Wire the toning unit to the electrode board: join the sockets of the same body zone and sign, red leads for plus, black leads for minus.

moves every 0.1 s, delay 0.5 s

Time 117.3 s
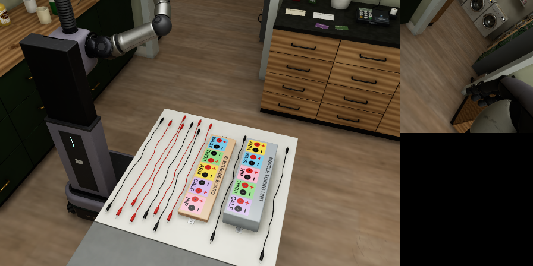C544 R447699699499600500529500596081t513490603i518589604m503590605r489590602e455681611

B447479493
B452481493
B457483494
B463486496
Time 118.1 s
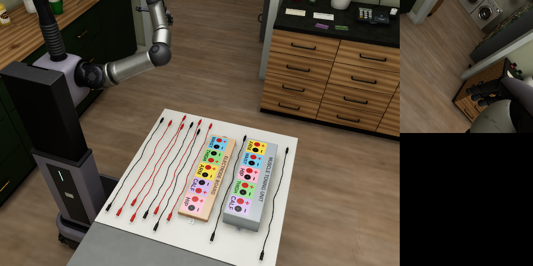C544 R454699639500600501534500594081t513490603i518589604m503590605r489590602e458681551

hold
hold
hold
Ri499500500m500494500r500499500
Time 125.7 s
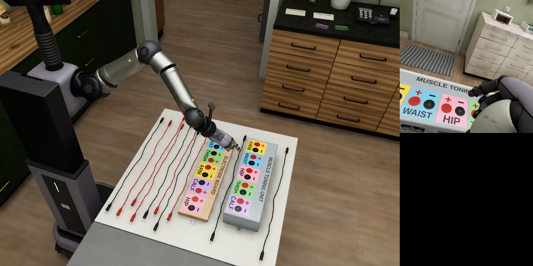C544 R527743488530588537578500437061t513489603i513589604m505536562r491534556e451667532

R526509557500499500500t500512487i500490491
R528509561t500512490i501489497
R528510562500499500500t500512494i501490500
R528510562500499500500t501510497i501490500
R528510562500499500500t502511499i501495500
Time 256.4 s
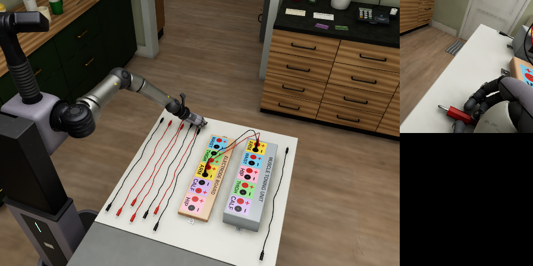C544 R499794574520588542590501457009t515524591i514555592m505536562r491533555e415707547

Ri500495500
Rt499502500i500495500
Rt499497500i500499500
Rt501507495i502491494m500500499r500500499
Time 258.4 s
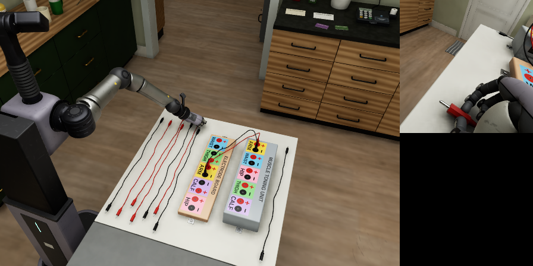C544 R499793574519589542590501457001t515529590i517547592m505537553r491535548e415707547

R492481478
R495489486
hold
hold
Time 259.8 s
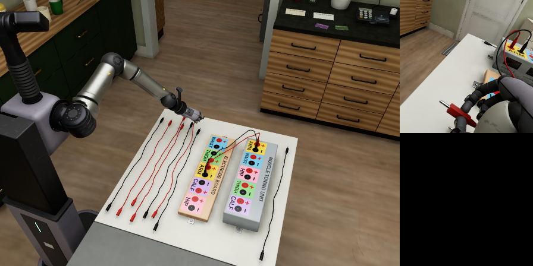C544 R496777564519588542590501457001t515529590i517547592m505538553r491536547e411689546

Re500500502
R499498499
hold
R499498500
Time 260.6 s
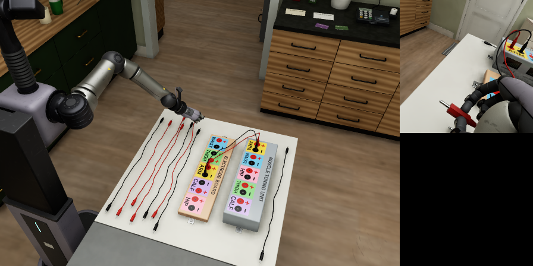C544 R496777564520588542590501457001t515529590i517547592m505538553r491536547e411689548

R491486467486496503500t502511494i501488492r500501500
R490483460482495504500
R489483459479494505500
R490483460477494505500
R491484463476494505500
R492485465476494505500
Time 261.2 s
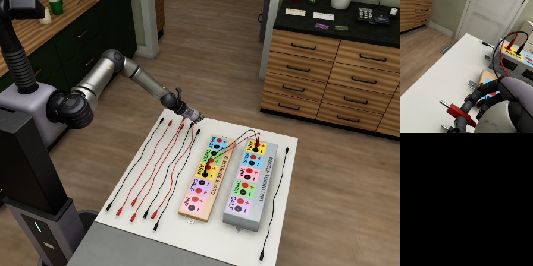C544 R495776560518591538591500458001t515529590i517547592m505538553r491536547e411686547

R492485466476494505500
R493486467476494505500e507481491
R495487468476494505500e508483491
R497487469476494505500e509487491
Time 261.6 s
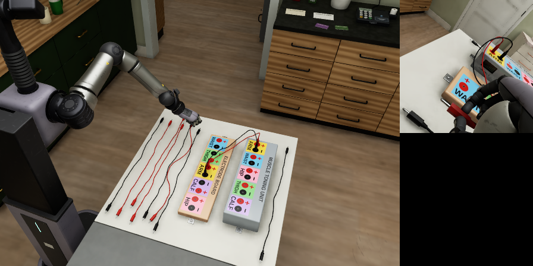C544 R492771546511598517594495465001t516528590i516547592m505538553r491537547e412677545

R500488469476494505500e508491492
R501488469476494505500e508494493
R505488469476494504500e510497494
R508489469476493504500e512501495
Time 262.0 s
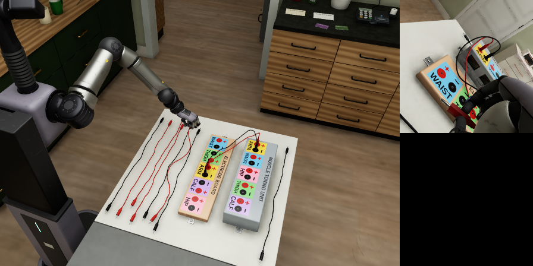C544 R489766534505599490596492473001t516528590i516547592m505538553r491537547e413670542

R515491471476493505500e516506495
R520494473476494505500e519511495
R527497477477494505500
R532500481477494504500
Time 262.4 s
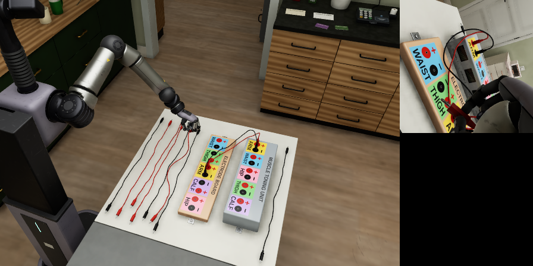C544 R490763523502593465598492482001t516528590i516547592m505538553r491537547e416667540

R535507483477494504500
R535514484477494504500t502514493i503486491
R530522487480494504500t501513493i502487491
R522527490484495503500t501511495i502489493
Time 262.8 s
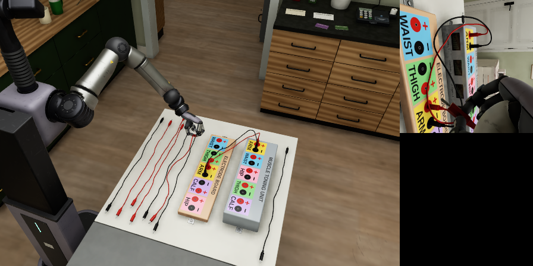C544 R495760513500581441599494492001t516528590i516547592m505538553r491537547e421668538

R514528494490497502500
R508526496494498501500
R504517497
R501509499
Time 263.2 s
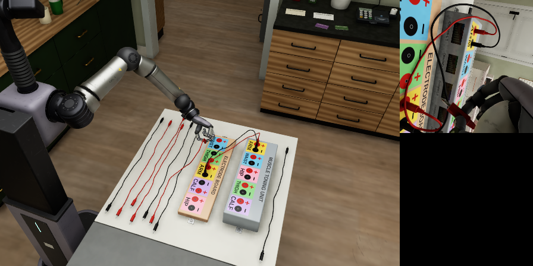C544 R506762507501563422600498499001t516528590i515547592m505538553r491537547e430677536

hold
hold
hold
R499499499
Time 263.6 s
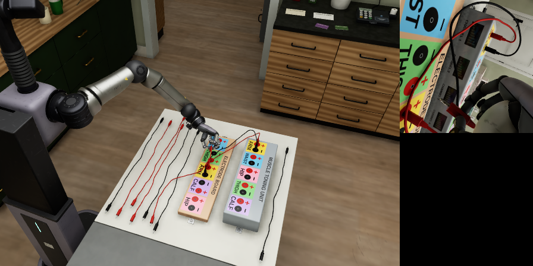C544 R511771505502553415600501503001t516528590i517547592m505538553r491537547e435690535

hold
hold
hold
hold
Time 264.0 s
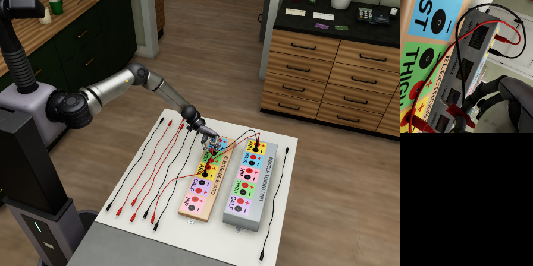C544 R512772505502553415600501503001t516528590i517547592m505538553r491537547e436693534

hold
R498506500
R498514501
R498518501
R498518501
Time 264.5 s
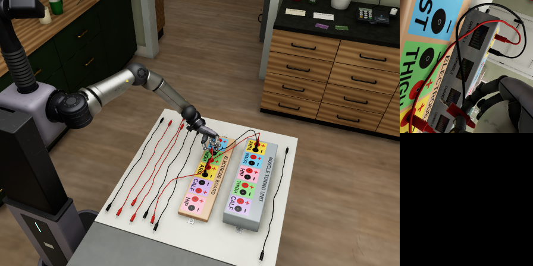C544 R512772505503553415600501503001t516528590i517547592m505538553r491537547e436693534

R498514500t500513494i501487493
R499511500
R502506498
R506502497
R509500495i502486491
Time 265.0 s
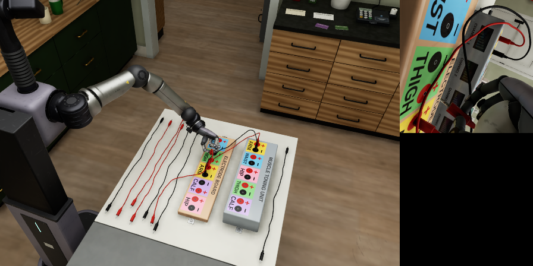C544 R512776505503553415600501503001t516528590i517547592m505538553r491537547e436696534

R510499494
R510499494
R508499495
R500498497
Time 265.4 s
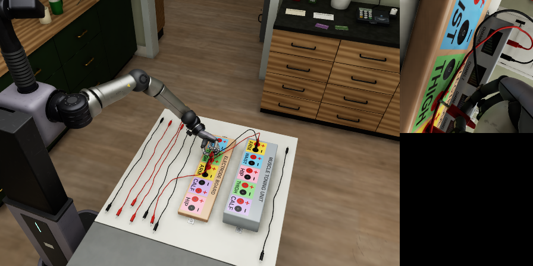C544 R512780505502553415600501503001t515528591i516547593m505538553r491537547e436700533

R492497499e499493502
R487496500e495491506
R486496500
R489497500
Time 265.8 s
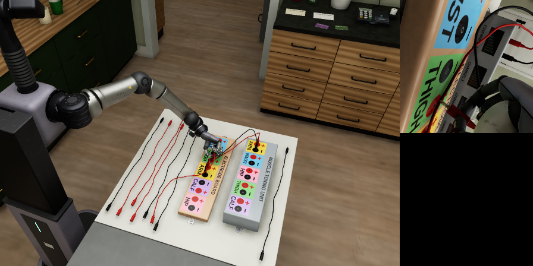C544 R515780504502553415600501503001t515528591i516546593m505538553r491537547e438701531

hold
hold
hold
hold
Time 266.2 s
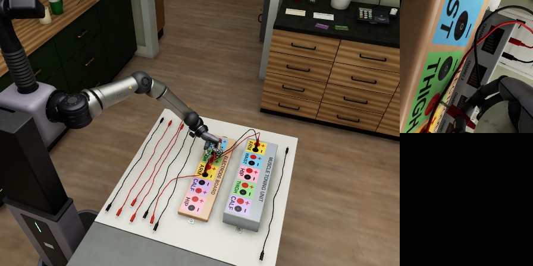C544 R514780503503553415600501503001t515528591i516546593m505538553r491537547e438700532

hold
hold
R498499501
hold
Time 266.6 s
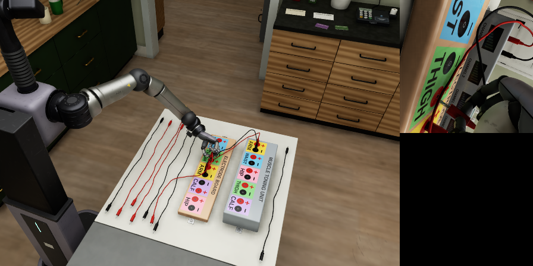C544 R512780503503553415600501503001t515528591i516546593m505538553r491537547e437699533

hold
R499499500
hold
hold
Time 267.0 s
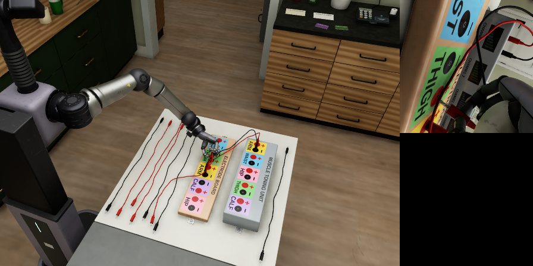C544 R512780503503553415600501503001t515528591i516546593m505538553r491537547e437699533

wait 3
R499501503
R500502505
R504502503
R508501499
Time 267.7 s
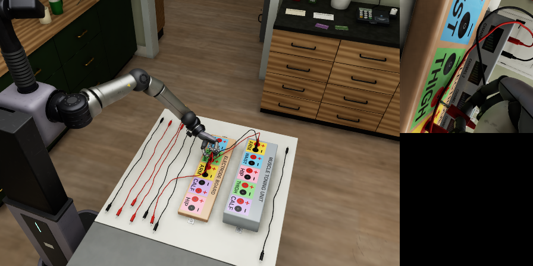C544 R511780503503553415600501503001t515528591i516546593m505538553r491537547e437699533

R512500495
R515499494
R517499494
R518499494
R518499495
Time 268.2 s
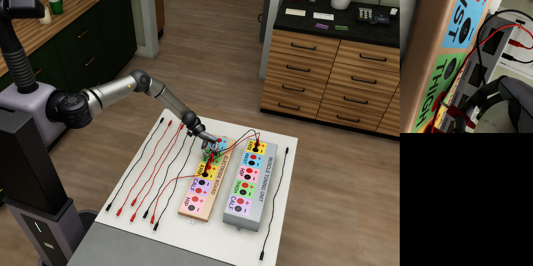C544 R512780505503553415600500503001t515528591i516546593m505538553r491537547e437700533

R517499496
R515498497
R512498498
R507498498
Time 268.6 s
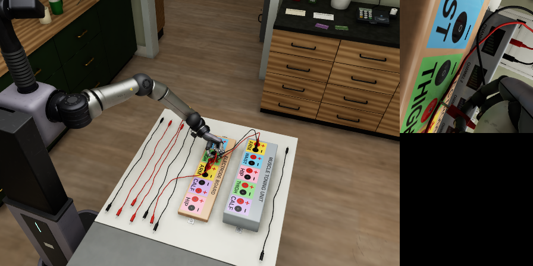C544 R517781503502553415600501503001t515528591i516546593m505538553r491537547e440702530

R502498499
R490498501
R480498503
R472497505
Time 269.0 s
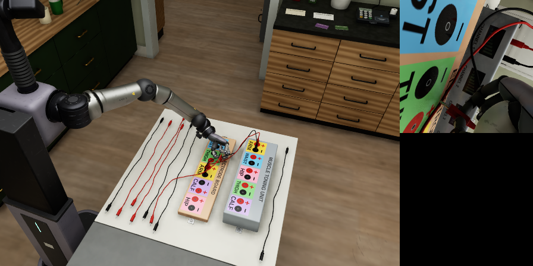C544 R523781502502553415600501503001t515528591i516546593m505538553r491537547e443705526

R469497505
R473497504
R478497503
R486498502
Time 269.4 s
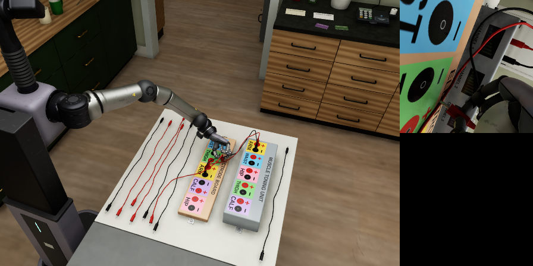C544 R523781502502553415600501503001t515528591i516546593m505538553r491537547e444706525

hold
hold
hold
hold
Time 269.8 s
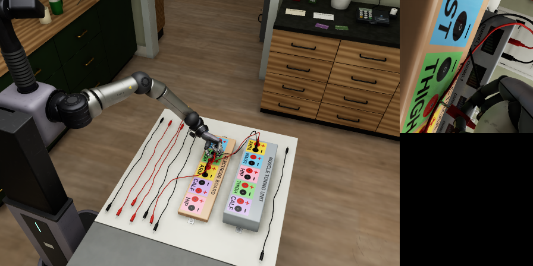C544 R514780503503553415600500504001t515528591i516546593m505538553r491537547e439701531

hold
hold
hold
hold
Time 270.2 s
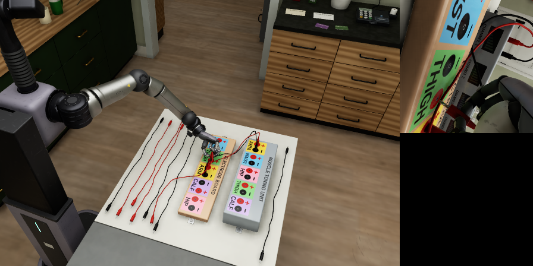C544 R512780504503553415600500503001t515528591i516546593m505538553r491537547e437700533

hold
R499500499
R499501499i503488492
R499502499t500512494i502488493
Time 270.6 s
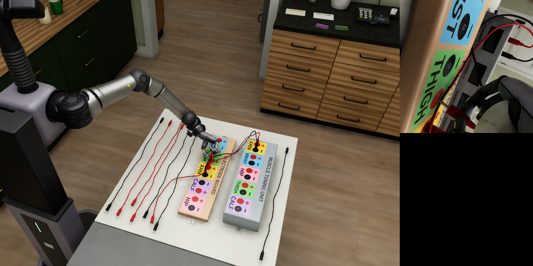C544 R512780504503553415600501503001t515528591i516546593m505538553r491537547e437700533

R499502500i502489493
R499503501t500511494
R499503501
R499503502
R499503502499500500500t502512494i500488492
R499502503499500499500t503514493i501486491
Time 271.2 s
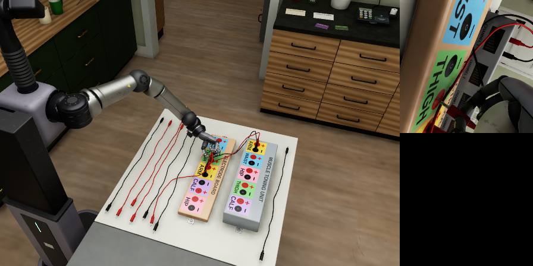C544 R512780504503553415600501503001t515528591i516546593m505538553r491537547e437700533

R498501504498500499500t504516491i501485489
R498501505t505517490i503483488
R499500505498500499500t505519489i504482487
Rt504519488i504481486
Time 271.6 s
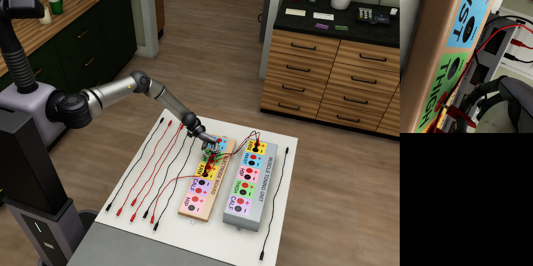C544 R512781504503553415600500503001t513528591i518547593m505538553r491537547e437701533

R499501502
Ri504482486
hold
hold
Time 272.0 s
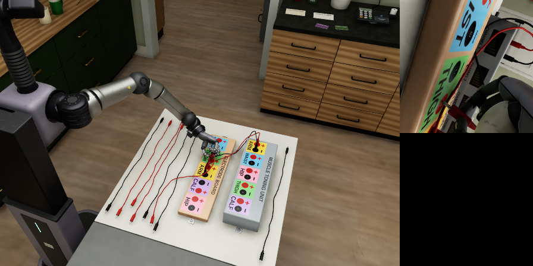C544 R512782505503551414600500503001t514528591i515546593m505538553r491537547e437703533

hold
R499498500t504518490i504482487
R499495500t504517490i504483487e502494499
R499493499t504517491i504484488
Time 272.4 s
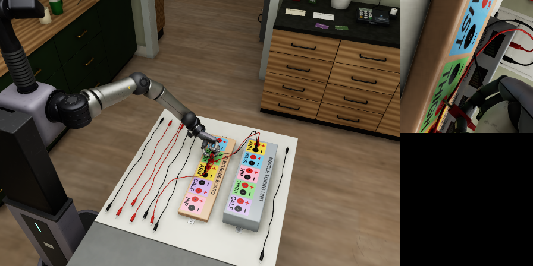C544 R512782506503550414600499503001t514529591i516546593m505538553r491537547e436703533

R499492499t502515492i503485490
R499492499t501510495i502490493
R499493500t501508497i502492495
R499495500
hold
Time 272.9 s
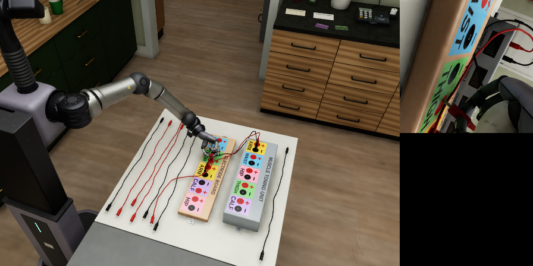C544 R512781506503550414600499503001t515529591i515546593m505538553r491537547e436703533

hold
hold
hold
hold
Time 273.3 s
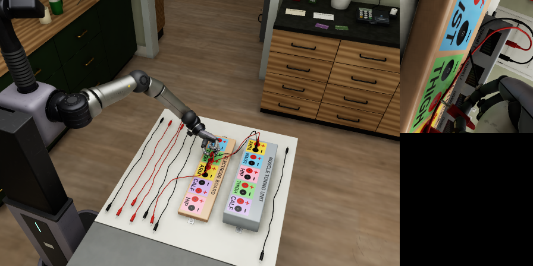C544 R512779506503550414600499503001t515528591i517546593m505538553r491537547e437700533

R501498498497500501500
R503499496493499503500
R504500495490497504500
R504501494488497505500
R503502496488497505500
R501503498490497504500
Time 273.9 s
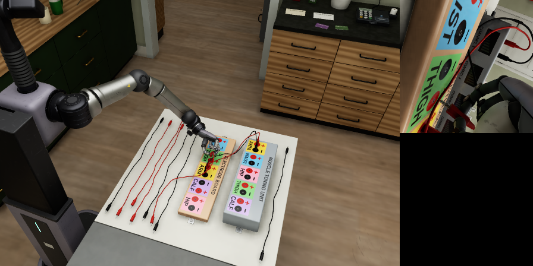C544 R512779506503550414600499503001t515528591i517546593m505538553r491537547e437700533

R500502499494498503500
R499501499
hold
hold
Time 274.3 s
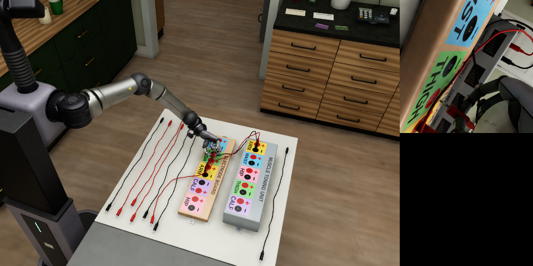C544 R514779504503541409600504506001t515528591i517546593m505538553r491537547e438703532

Rt503508496
hold
R499500500500500499500t502510495i500490494
R499501499500500498500
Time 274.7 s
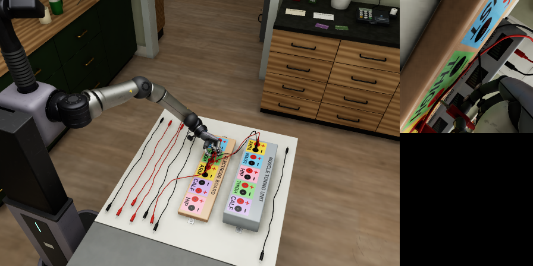C544 R514779504504534406599508507001t515528591i517546593m505538553r491537547e438706531

R499502499499500497500
R499502500i500490493
R498503501
R498504501
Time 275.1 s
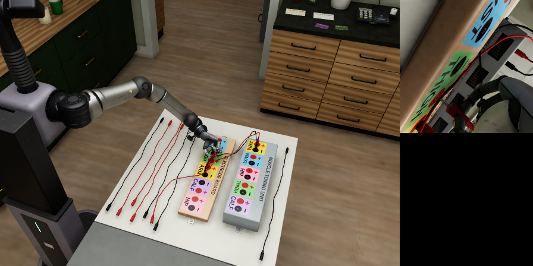C544 R514779504504534406599508507001t516528591i517546593m505538553r491537547e438707531

R497504501502500499500i502491495
R497504502505500497500t502512494i502489494
R496503503509500495500t503514493i503487492
R495502504512500494500t503516491i502485489
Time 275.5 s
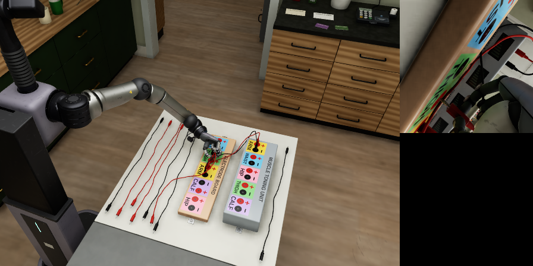C544 R514780504505533406600506507001t516528591i516546593m505538553r491537547e438708531

R495501504515500492500t503517490i503483487
R495501504517500491500t503519489i504482487
R495501504515499492500i505481486
R496501503t504519488
